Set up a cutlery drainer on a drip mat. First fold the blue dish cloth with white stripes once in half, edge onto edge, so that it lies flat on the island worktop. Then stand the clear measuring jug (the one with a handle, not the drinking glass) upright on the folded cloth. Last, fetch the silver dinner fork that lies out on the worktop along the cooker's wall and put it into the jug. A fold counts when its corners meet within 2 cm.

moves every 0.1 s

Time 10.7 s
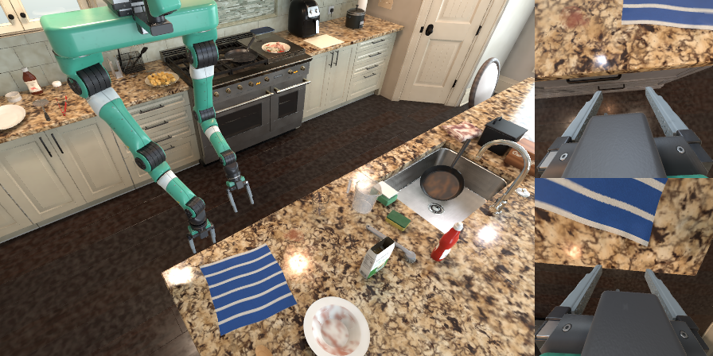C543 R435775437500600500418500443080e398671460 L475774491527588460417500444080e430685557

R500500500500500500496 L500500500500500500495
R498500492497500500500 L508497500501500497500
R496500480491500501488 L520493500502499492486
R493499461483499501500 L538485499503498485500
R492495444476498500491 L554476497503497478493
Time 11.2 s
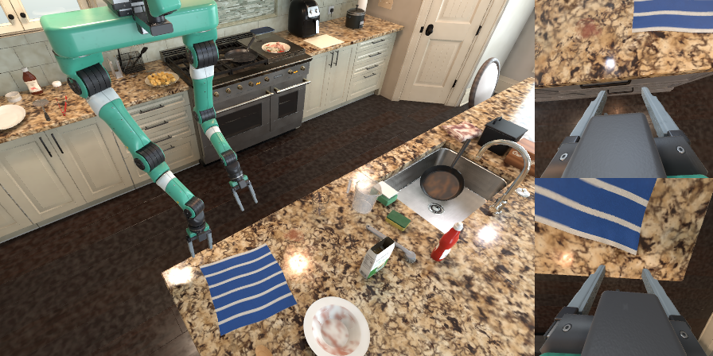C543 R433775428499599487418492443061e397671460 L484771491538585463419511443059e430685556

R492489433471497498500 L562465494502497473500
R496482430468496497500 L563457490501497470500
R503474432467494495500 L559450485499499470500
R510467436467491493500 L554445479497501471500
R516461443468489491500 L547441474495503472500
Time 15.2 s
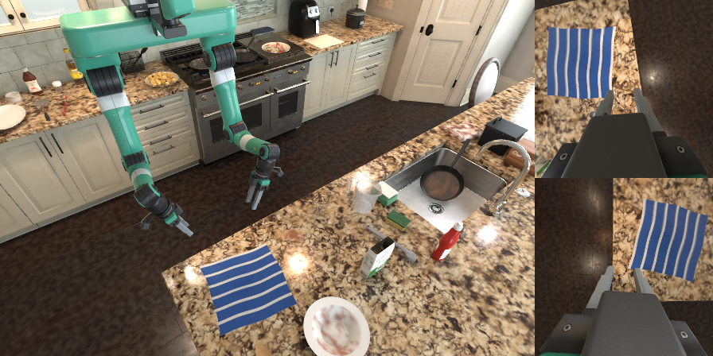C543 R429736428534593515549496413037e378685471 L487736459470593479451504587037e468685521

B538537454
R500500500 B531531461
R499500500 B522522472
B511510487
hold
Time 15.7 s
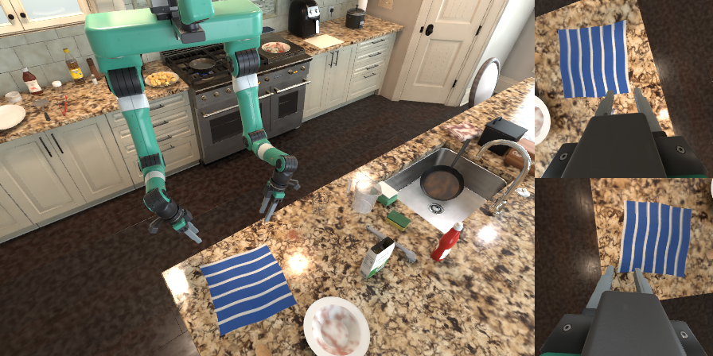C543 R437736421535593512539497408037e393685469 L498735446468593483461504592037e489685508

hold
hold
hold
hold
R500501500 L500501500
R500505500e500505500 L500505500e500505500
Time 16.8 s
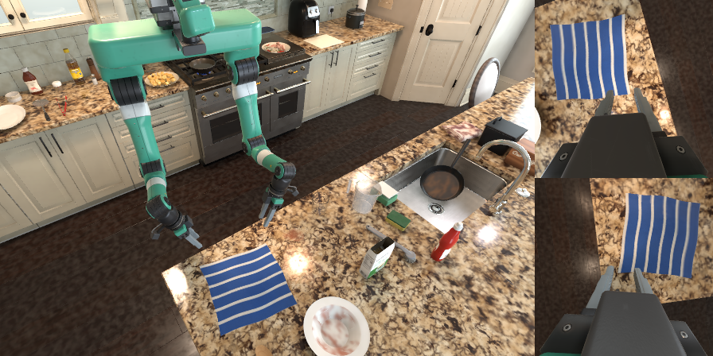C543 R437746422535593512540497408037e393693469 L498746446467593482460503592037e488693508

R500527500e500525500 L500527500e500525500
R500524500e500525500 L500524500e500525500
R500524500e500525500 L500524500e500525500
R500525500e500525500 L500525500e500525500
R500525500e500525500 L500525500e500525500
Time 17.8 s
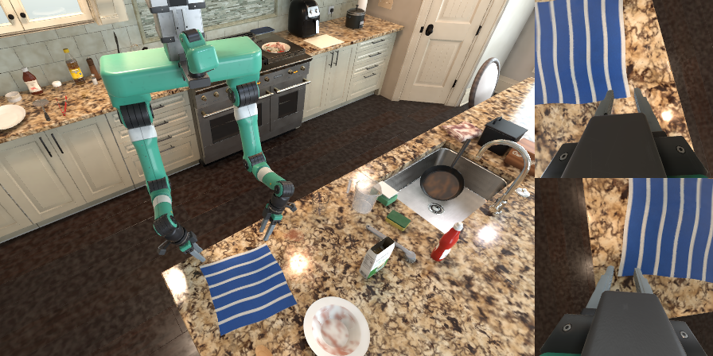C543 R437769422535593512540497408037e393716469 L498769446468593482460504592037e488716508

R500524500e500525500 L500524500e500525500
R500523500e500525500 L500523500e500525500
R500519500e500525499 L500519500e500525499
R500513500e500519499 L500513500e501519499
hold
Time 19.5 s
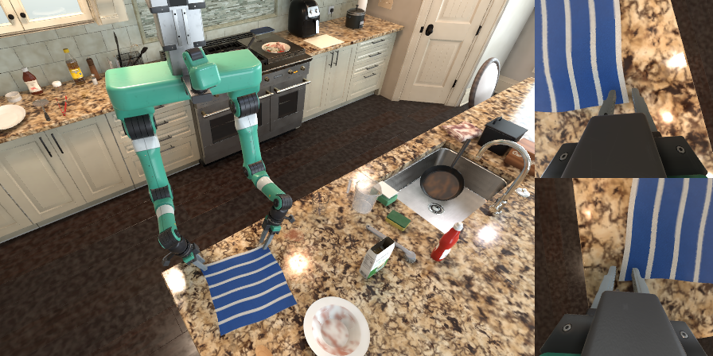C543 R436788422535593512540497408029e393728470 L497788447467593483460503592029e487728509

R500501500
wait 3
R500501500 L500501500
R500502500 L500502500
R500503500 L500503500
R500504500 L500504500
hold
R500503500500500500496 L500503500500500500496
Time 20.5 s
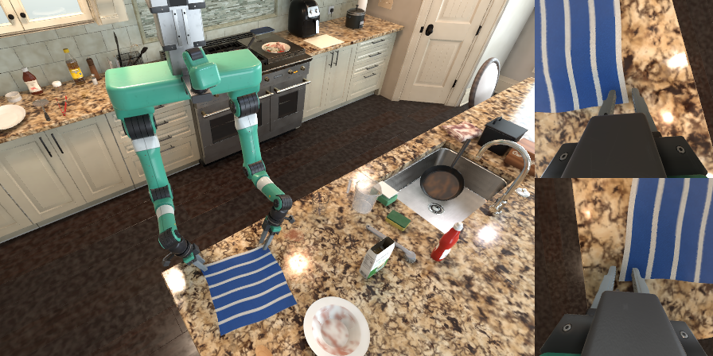C543 R436788422535593512540497408029e393727470 L497788447467593482460503592029e487727509

R501502498 L501502498
R502502496500500500496 L502502496500500500496
R502502494500500501496 L503502494500500499496
R503502494 L503501494500500499496
R502502495500500501496 L502501494500500500496
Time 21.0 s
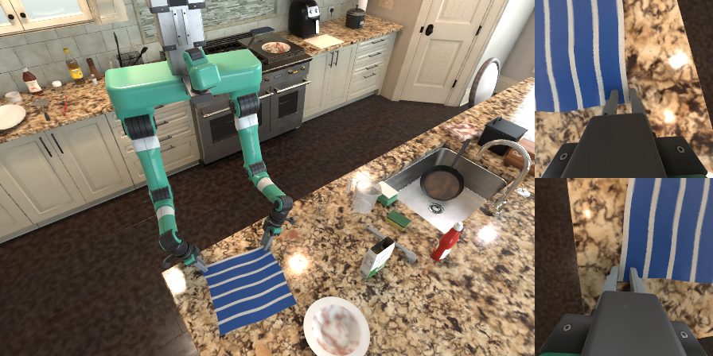C543 R437788420535593511540496408017e393727468 L498788445468593482460504592019e488727508

R502502495 L502502494500499500496
R502502497500500500496 L501502496500499500496
R501502498 L501502498500500500496
R500502500500500500497 L500502500501500500496
L500502501501500500497
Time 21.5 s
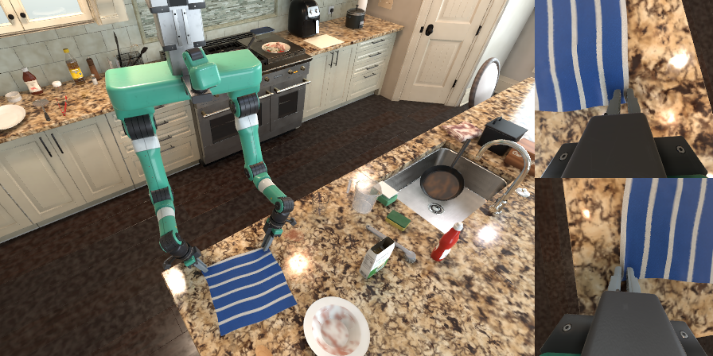C543 R438788418535593511540496408009e394727467 L499788444468593482460504592010e489727506

R499502502501500500497 L499502501501500500497
hold
R499503502500500500497 L499502502500500500497
hold
hold
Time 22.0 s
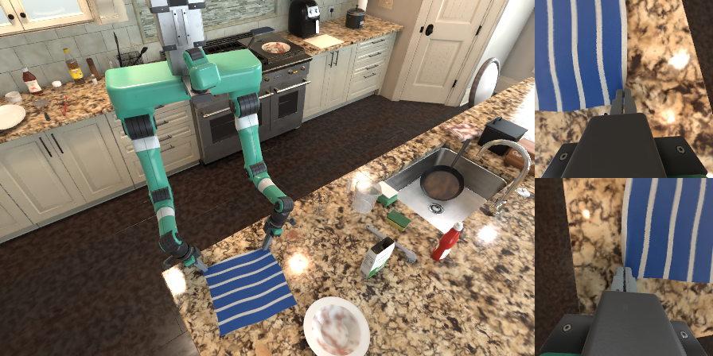C543 R438788418536593511540496408002e394727467 L499788444468593482460504592002e489727506

R499503501501500501500
R498501504 L498501504
R496499510501500501505 L496498509501500500505
R492498519 L492497518
R488498526 L489498527
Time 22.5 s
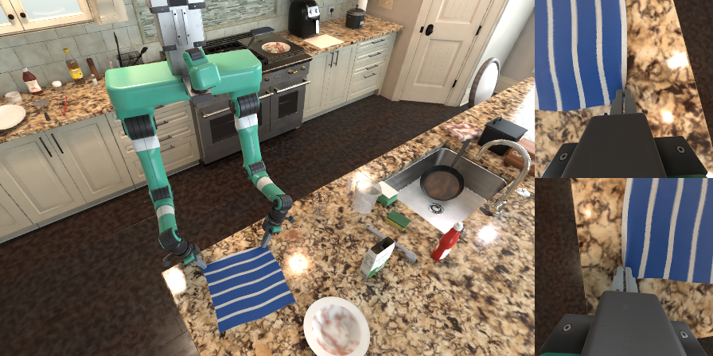C543 R436787423535593512540497408002e393728469 L497787448468593482460504592002e487728509

R485499532 L487500533
R484500535 L486501535
R485500535 L485500535
R485498534 L485498534
R486495531 L486495531
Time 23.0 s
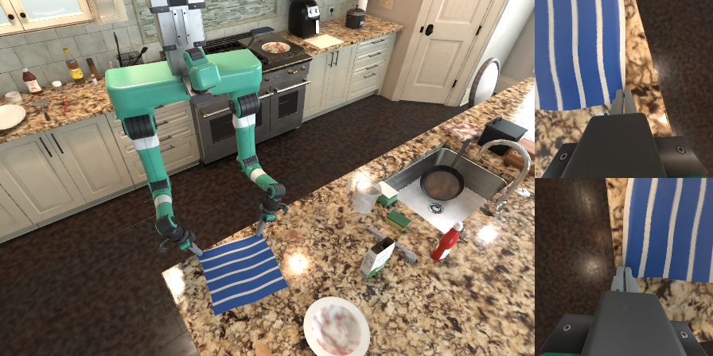C543 R429787438535593512540497408002e387729485 L490787463468593482460504592002e479729523

R489491526499499500500 L488491525499500500500
R496486511498499500500 L494485510498500499500
R504480492497500499500 L503480492497500498500
R512475474496500498500 L511475474496500498500
R517471463495500497500 L516471463495501498500
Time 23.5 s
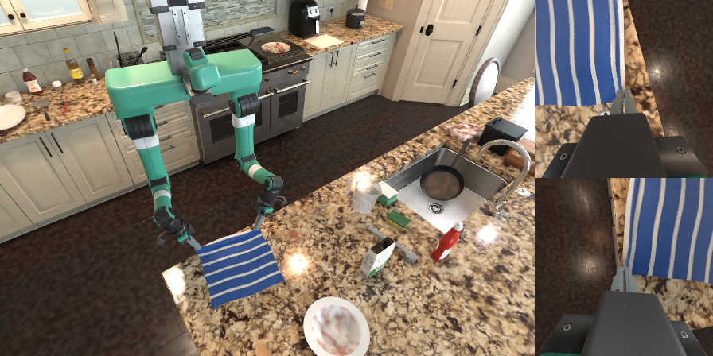C543 R429778437536593508540492409002e386729489 L490778463470593478460508591002e477729527

R519471458494500497500 L518471458495500498500
R520474455495500498500 L520474455495500498500
R522481452495500498500 L521481452495500498500
R523487450496500498500 L522487450495500498500
R523495450496500498500 L523494449495500498500
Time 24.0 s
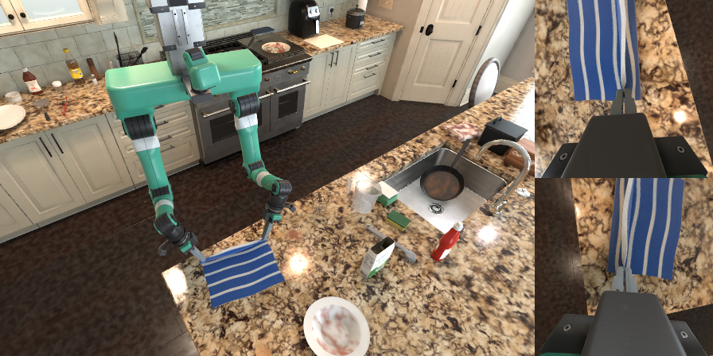C543 R439769416539592501540484410002e393728470 L500769441473592472461516590002e487728510

R522501450496500498500 L523501449496500498500
R522509450496500498500 L523509450496500499500
R521516451496501499500 L521516452496500499500
R519520458497501499500 L519519458
R514519468497501499500 L515519468498499498500
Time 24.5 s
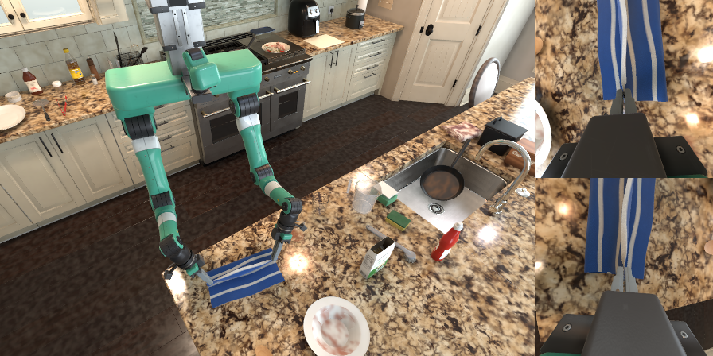C543 R449774395541591497539479410002e400721453 L509774420473591467461521590002e496721493

R509514479 L510514480
L505508491
R501503497499500500500 L502504498499500499500
L500501500
hold
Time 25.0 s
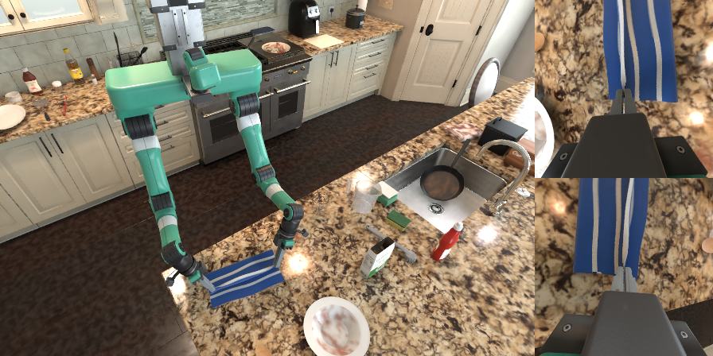C543 R450777391542591496539478411002e402718449 L511777416475591466461523589002e498719489

hold
hold
R502503497 L502503496
R504506493 L504506491
R506510487 L506510485
R507513484499500499500 L507514482499500500500
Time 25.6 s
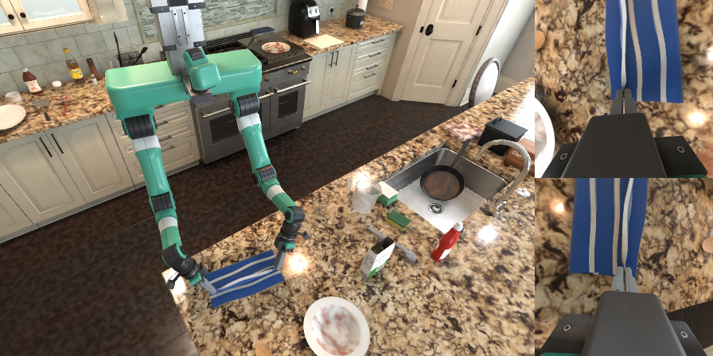C543 R452779389542591496539478411002e403717446 L512779413475591466461523589002e499717487

R507516484 L508516481
R506516485 L508516483
R504513489 L506513488
R502509493499500500516 L503509493500500499516
R501505497 L501505497
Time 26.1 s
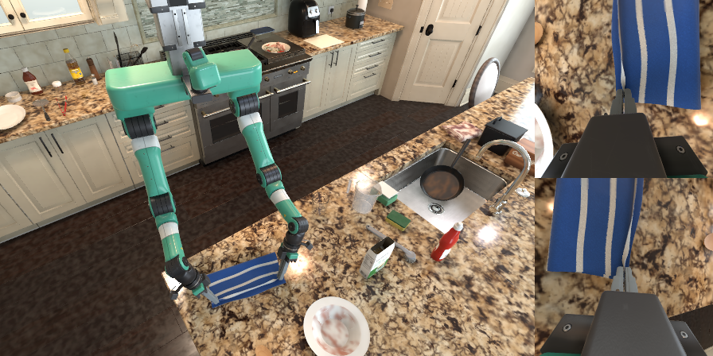C543 R454785383543590495539477411002e406710439 L515785406475590465461523589002e504709478

hold
hold
hold
hold
R500500500500500500510 L500500500500500500510
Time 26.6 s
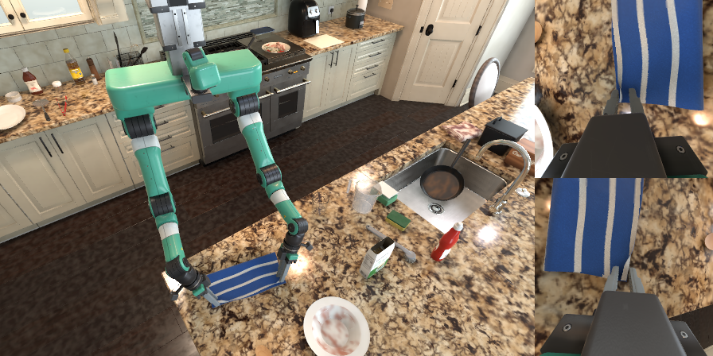C543 R454786382543590495539476411018e406710438 L515786406475590465461524589018e504709478

R501497498 L501497498
R502493496500500500506 L502493496500500500506
R503485494 L503485494
R502479495 L503480494
R502477496 L502477495
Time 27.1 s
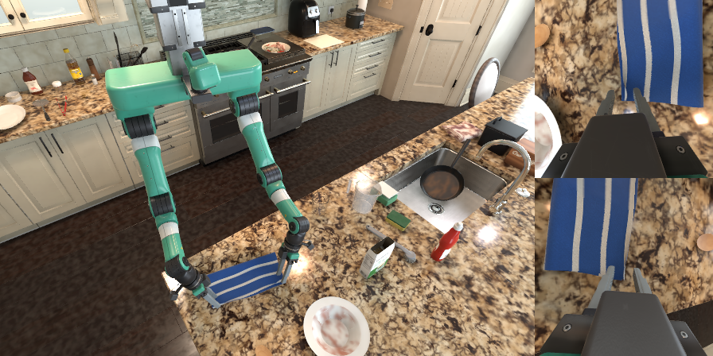C543 R455781381543590494539476411034e406709438 L516781404475591465461524589034e504708477

R501479497 L501478496
R501486497 L501485498
hold
hold
hold
hold
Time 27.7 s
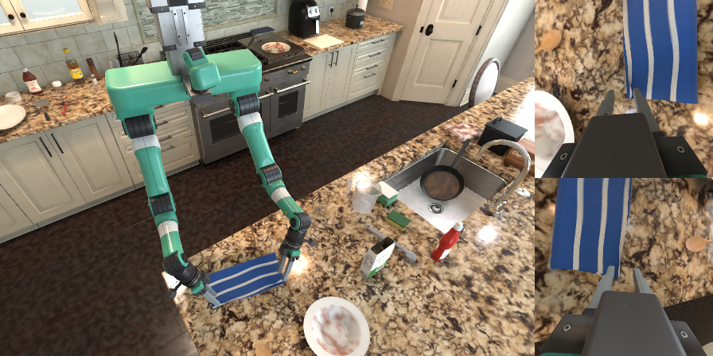C543 R455776380542590495539476411034e406709437 L516775403475591465461523589034e504709477

R500499500
Re500508501 L500499500e500507500
Re500514502 Le500514501
Re500520502 Le499520501
Re500521501 Le500521501
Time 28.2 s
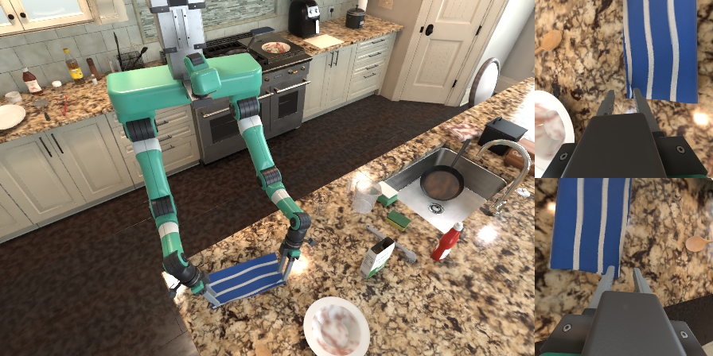C543 R455775380542590494539476411034e406713438 L516775403475591465461524589034e504713478

Re500522500 Le500522500
Re500521499 Le501521500
Re501519499 Le501519499
R501500500e501516499 L500501499e501516499
Re501512499 Le501512499
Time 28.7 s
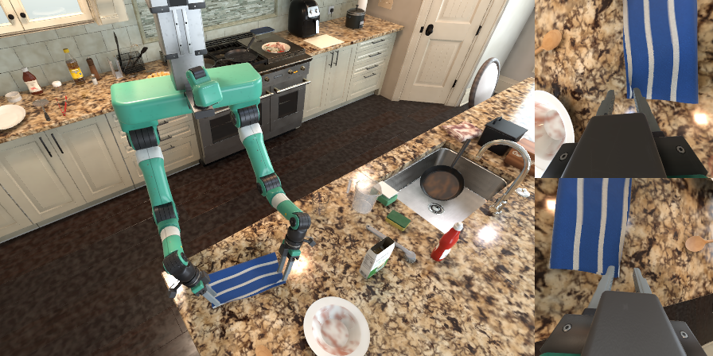C543 R455775380542590494539476411034e406723438 L516775403475591465461524589034e504722478

R500501500
hold
hold
hold
L498504505504500502496
L497508511508500503500
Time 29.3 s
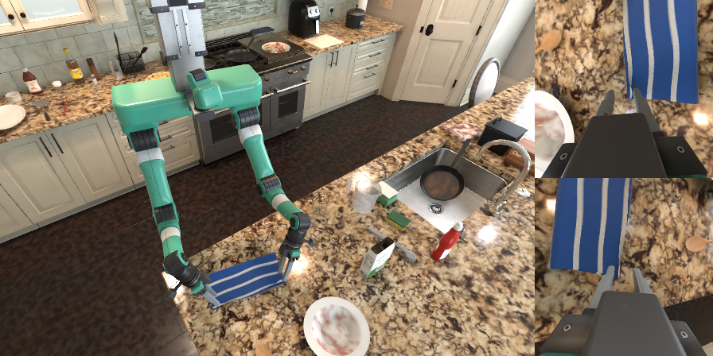C543 R455776380543590495539476411034e406724438 L516776404475591466461522589033e504723477

L495513517512500504496
L495518520514500504496
L495520516511500503500
L497520509507500502496
L499517504
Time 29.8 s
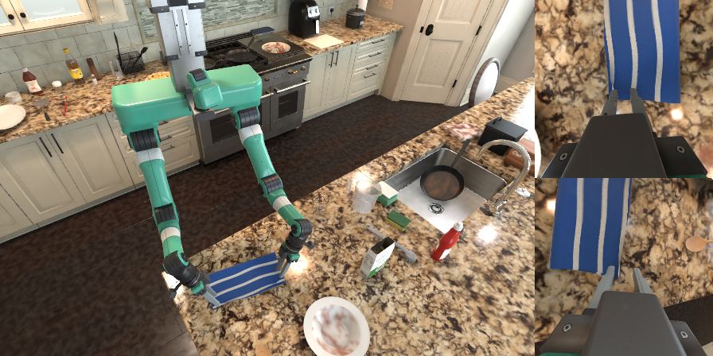C543 R455776380543590495539476411034e406724438 L514783411470594482460505592022e505720474

L500513502501500500496
L500508500
L500504500500500499496
hold
hold
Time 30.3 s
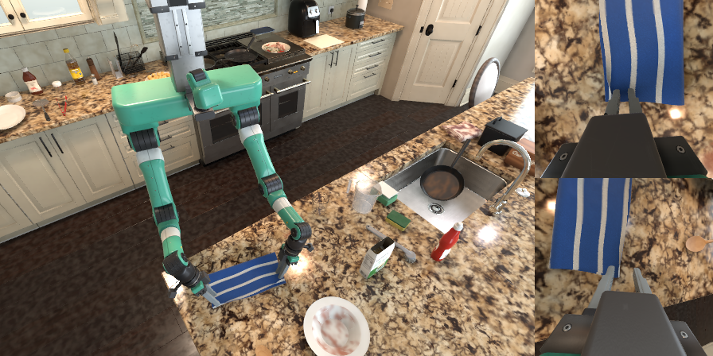C543 R455776380543590495539476411034e406724438 L514787411470594483460504592014e505719474

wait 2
L500501500
L500502500
L500502500
L500502500500500500508
L500502499
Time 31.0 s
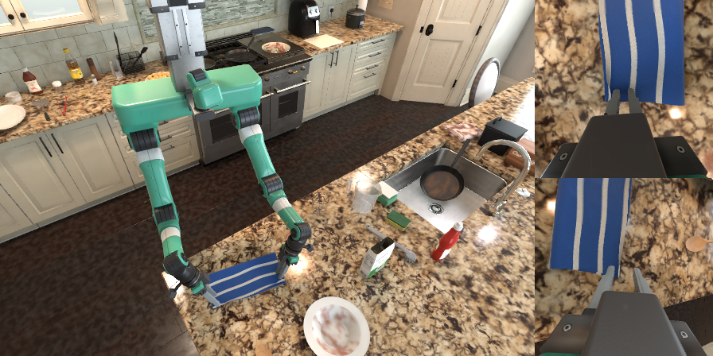C543 R455776380543590495539476411034e406724438 L514787411470594483460504592014e505719474

L501502497500500500516
R500500501 L501502497
L501502496500500500508
L502502495
L502502495500500500509
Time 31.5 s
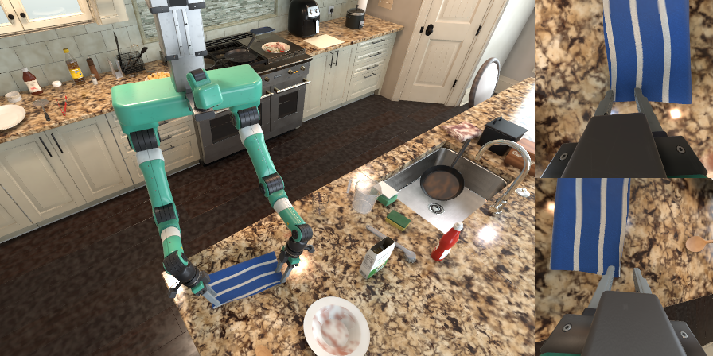C543 R455776380543590495539476411034e406724438 L515787409470594483461504592038e507716471

L502501495
L502502496
L502502496
hold
hold
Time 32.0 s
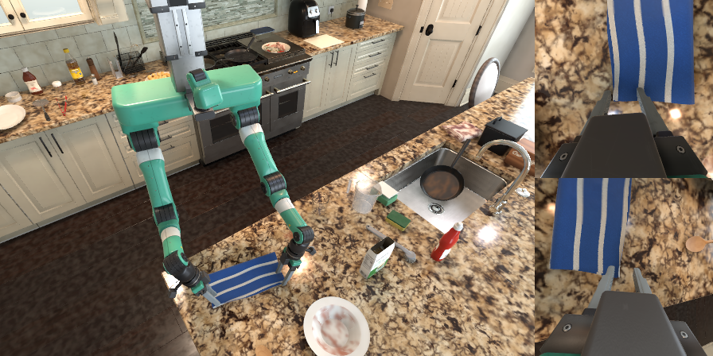C543 R455776380543590495539476411034e406724438 L516787407470594484461503592047e508712469

hold
L500496499499499499500
L500489499
L499480501
L498475504499500500500
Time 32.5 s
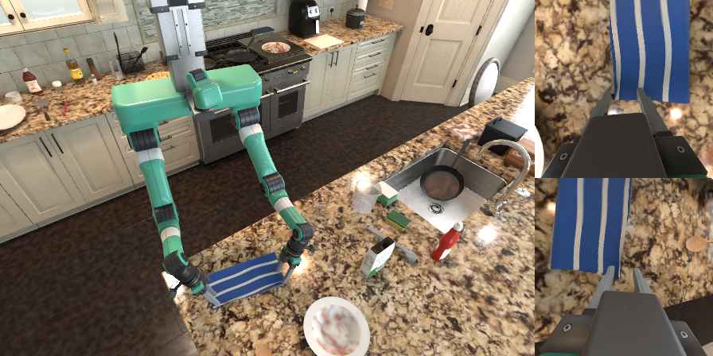C543 R455776380543590495539476411034e406724438 L516783407471594482460505591047e507715470

L498475505
R500500500 L498479506
L499487504
hold
hold
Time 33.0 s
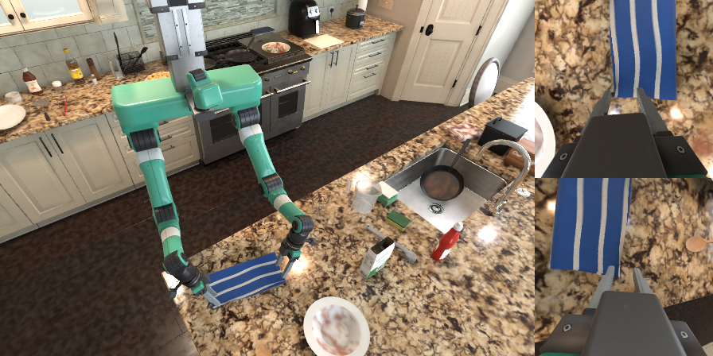C543 R455775380543590495539476411034e406724438 L515776409471594482460505591047e506719473

hold
R493504495495504498500 L511496499500496500497
R484508490490508495500 L524492499499490500495
R471509486482513492500 L541486501498482501500
R461505485476517490500 L553481503497477501496
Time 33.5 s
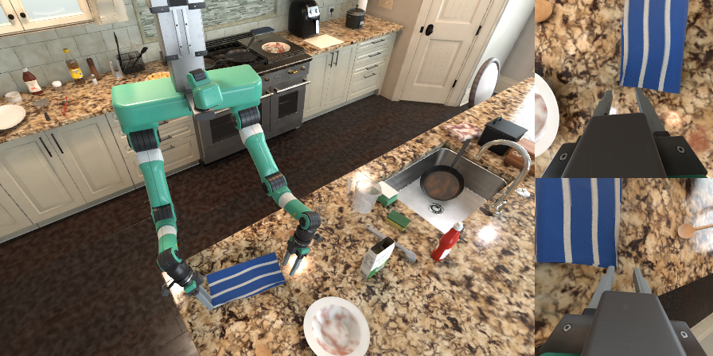C543 R448778376547585476527461412034e401730444 L525772409473593476447506584038e509717474

R453497491473520489500 L560478505497475501500
R449488498472521489500 L562478508497474502500
R446478507471521490500 L562477511497474502500
R444469514471521491500 L561477514497475502500
R445460522473520492500 L560477517496475501500
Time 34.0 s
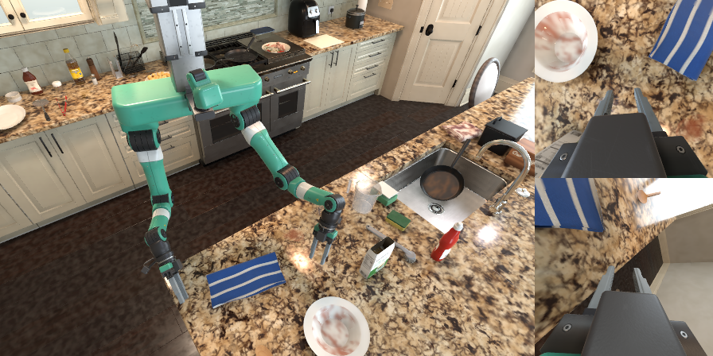C543 R424770378543557429493424435034e388744477 L553762414482591463418507556038e522713479

R448455526474519493500 L559477520496476501500
R452452529476518494500 L558477523496476501500
R455450532478517494500 L557476526496476501500
R458448534479517495500 L555476529496476501500
R461449534480516496500 L552477530496477502500
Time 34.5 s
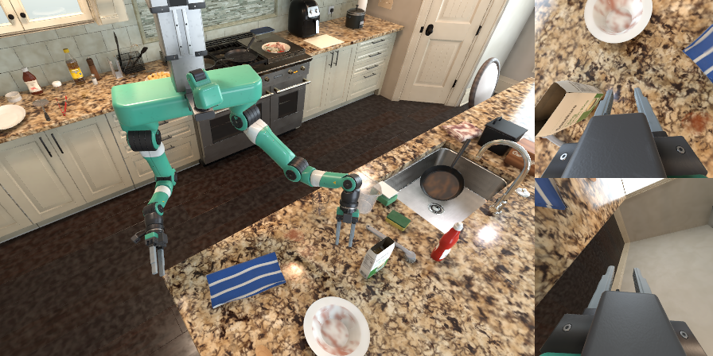C543 R403747392523524406472409470034e386740508 L579751425496588452402507521038e532708486

R469456530484513497500 L543481527496481501500
R477466523488509498500 L532485521497486501500
R486480513493505499500 L518491512498492500500
L508496505
R498498500
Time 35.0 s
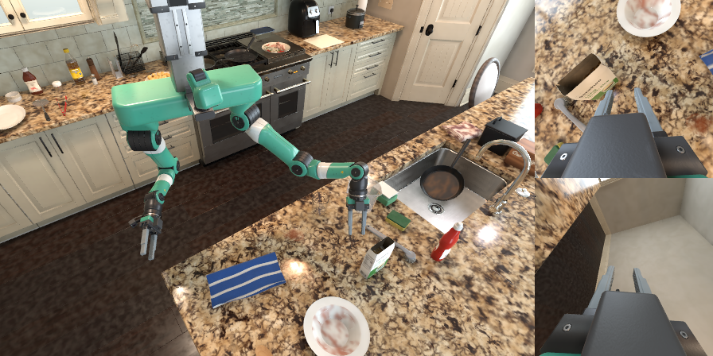C543 R396736400514510401467407486034e387735522 L590746432503586449400506504038e537706492

hold
hold
B499500501
B493505511
B483514527
B472523545
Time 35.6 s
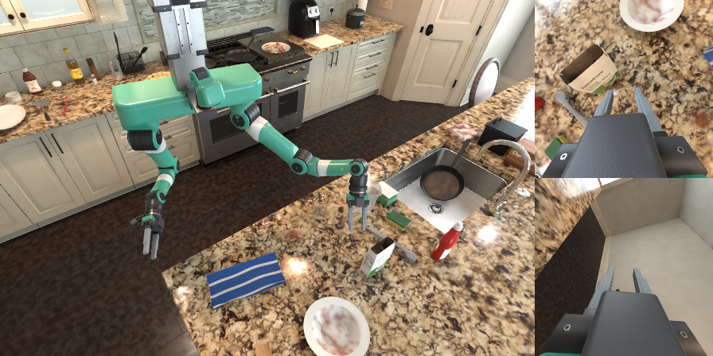C543 R400735402517510402468406485034e387735524 L593746441505586449400507501038e539706499

B464529556
B461530559
B464527554
B473521542
B485512524
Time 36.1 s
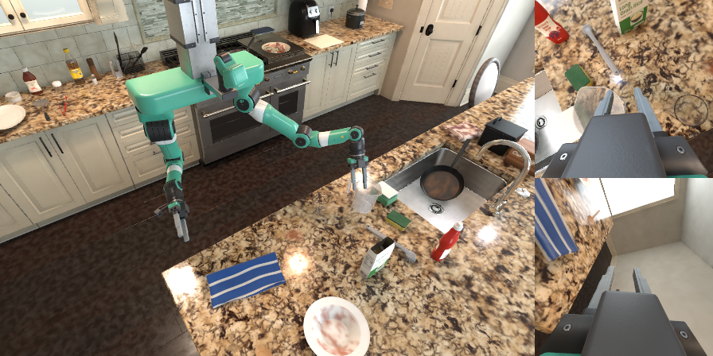C543 R426736421536510407471407478034e389735537 L608746498515586451402507481038e543706543

hold
hold
hold
hold
hold
